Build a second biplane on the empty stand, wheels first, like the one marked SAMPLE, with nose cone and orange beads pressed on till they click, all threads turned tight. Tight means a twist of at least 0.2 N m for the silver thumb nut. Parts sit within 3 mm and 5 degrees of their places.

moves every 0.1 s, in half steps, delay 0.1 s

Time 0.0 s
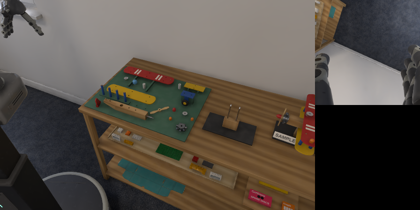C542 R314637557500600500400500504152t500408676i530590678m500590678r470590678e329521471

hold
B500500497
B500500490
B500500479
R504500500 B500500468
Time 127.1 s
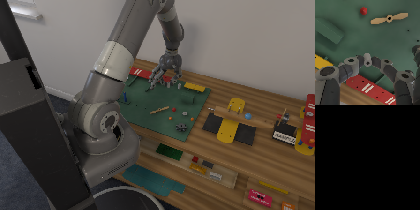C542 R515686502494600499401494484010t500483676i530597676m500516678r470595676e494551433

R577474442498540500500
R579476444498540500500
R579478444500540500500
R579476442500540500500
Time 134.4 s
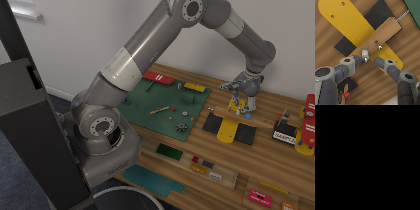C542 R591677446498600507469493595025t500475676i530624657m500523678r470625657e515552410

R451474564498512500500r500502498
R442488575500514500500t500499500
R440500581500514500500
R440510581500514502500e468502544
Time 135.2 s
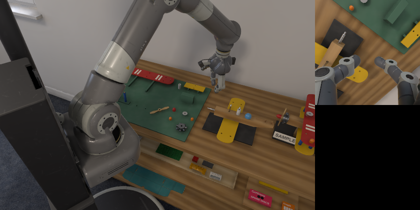C542 R566672479500600506489494599028t500473676i530624657m500525678r470623659e500549425

R440526579500514500500
R440526579502514500500
R440528579502514500500
R440530577500514500500
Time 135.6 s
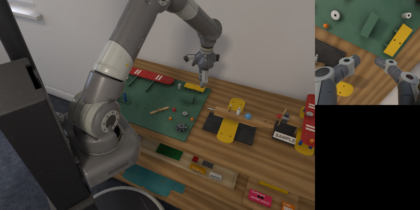C542 R553678497500600506501494600028t500473676i530624657m500525678r470623659e494553435

R440532577500514500500
R442536575502514500500e466538548
R444540571502512500500
R451540564502510498500
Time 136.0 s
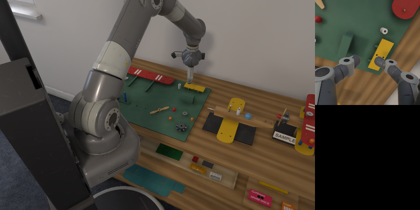C542 R539686514500600506512494599028t500473676i530624657m500525678r470623659e488561446

R461536552502508498500
R474528535502506500500
R485518519500504500500
R494508510
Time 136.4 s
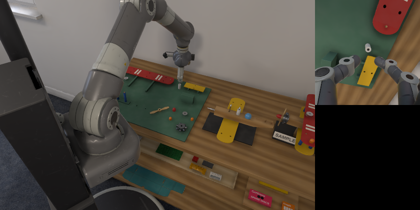C542 R531693526501600506518494598028t500473676i530624657m500525678r470623659e483570454

hold
R500500500502500500500
hold
hold
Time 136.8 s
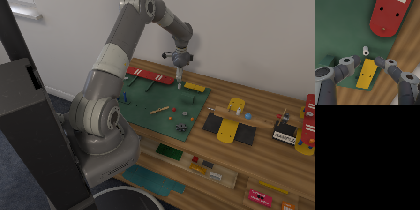C542 R530695527501600506519494598028t500473676i530624657m500525678r470623659e483571455

R500504500
R500512500
R500522498
R500530500
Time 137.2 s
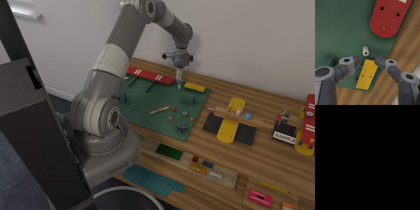C542 R530696527501600506520494598028t500473676i530624657m500525678r470623659e483572455

R502536500
R502540500
R500534500
R500526498
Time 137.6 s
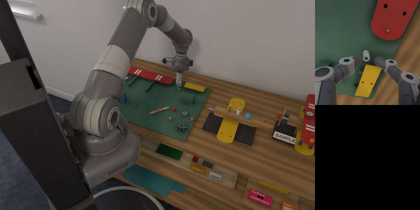C542 R530704528501600506520494598028t500473676i530624657m500525678r470623659e484576457

R500514498
R500508498
R500504500
R500502500
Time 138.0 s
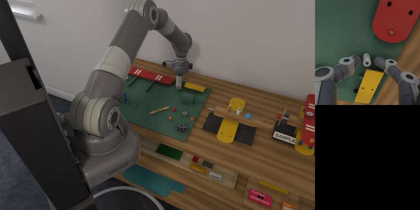C542 R530708527501600506520494598028t500473676i530624657m500525678r470623659e485578458

hold
Rt500505500m500495500r500502498
hold
Rt500505500m500495500
Rt500505500m500494500
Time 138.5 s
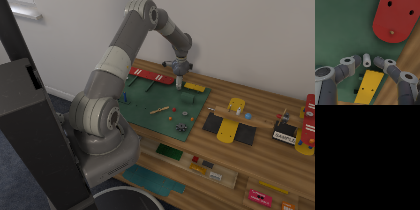C542 R530708527501600506520494598023t500476676i530624657m500522678r470622659e485579458

Rt500505500m500495500
Rt500505500m500495500
Rt500505500m500494500
Rt500502499m500496498r500502498
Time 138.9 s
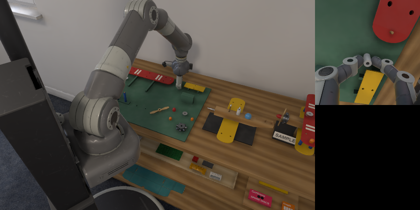C542 R530708527501600506520494598013t500481676i530624657m500517679r470622659e485579458

Rt500505498i500495504m500490496r500499500
Rt500509496i500493506m500485493r500495504
Ri500493506r500493506
R500496500t500510496i500492506m500485494r500494505
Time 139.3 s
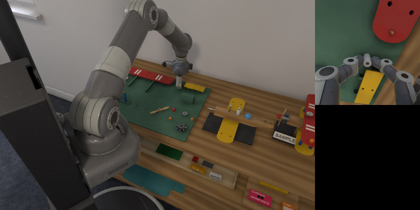C542 R530708527501600506520494598011t500481676i530622659m500515678r470620662e485579458

R500490500i500492506r500495503
R500482500i500492506r500495503
R500474500i500492505r500497502
R500466500i500492505
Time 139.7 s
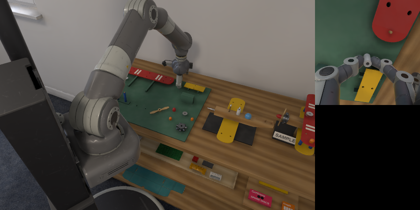C542 R530706527501600506520494598010t500482676i530612667m500515678r470607671e485577458

R500464500i500492505r500503498
R500474500i500492505
R500482500i500492504
hold
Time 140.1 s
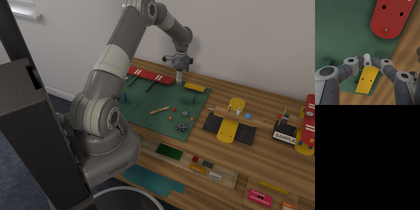C542 R530699527502600506519493598010t500482676i530603673m500515678r470605672e484573456

hold
R500500500i500497501
hold
R502498498
R506496490
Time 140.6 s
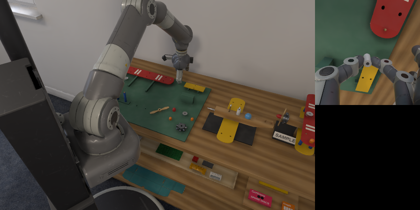C542 R530698527501600506520494598010t500482676i530596676m500515678r470604673e484573455

R513490479
R524482463
R534474450
R543468436
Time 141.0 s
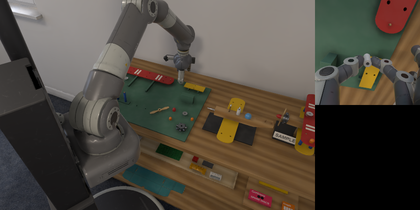C542 R533696523502600506520493598010t500482676i530595676m500515678r470604673e485569453

R550464428
R552462424e516460461
R552464424
R552464424
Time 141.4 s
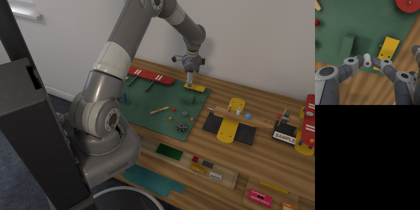C542 R543688507502600507519493598010t500482676i530595676m500515678r470604673e489560444

R554464423
R552464424
R552466424
R552468422
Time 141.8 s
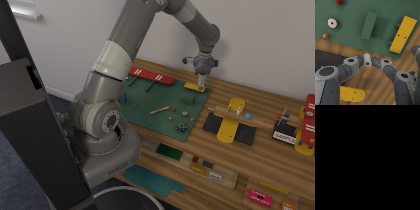C542 R555680490502600507519493598010t500482676i530595676m500515678r470604673e494552434

R552468422
R552468422
R554470423
R554472423e516488469
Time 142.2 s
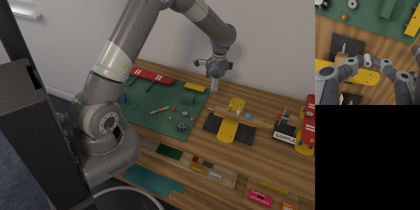C542 R566673473502600507519493598010t500482676i530595676m500515678r470604673e498547424

R552476424
R545482434
R541490442
R528498459
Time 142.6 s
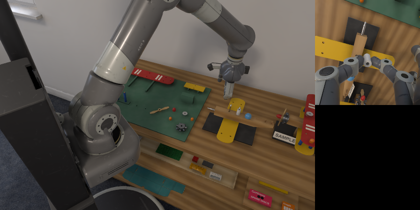C542 R576668458501600507519493598010t500482676i530595676m500515678r470604673e502545417

R517502475
R507502488
R502500496
hold
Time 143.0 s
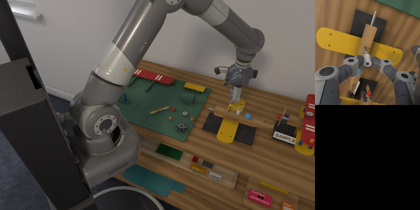C542 R582668450501600506519493598010t500482676i530595676m500515678r470604673e504545414

hold
R500504500
R500510500
R500516500
